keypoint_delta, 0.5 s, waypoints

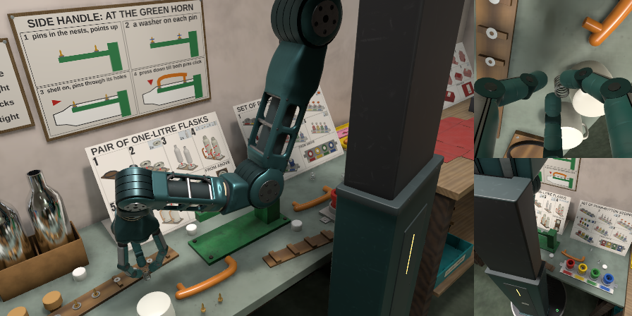R -236 555 615, 0 100 0, 51 0 -86, 17, tips 0 -16 152, 15 9 152, -16 9 152. Base. Camera 1391, -2 44 90, 100 5 0

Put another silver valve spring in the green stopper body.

R558445673512500501489501501t500499499i498499499m502499499 B500500500
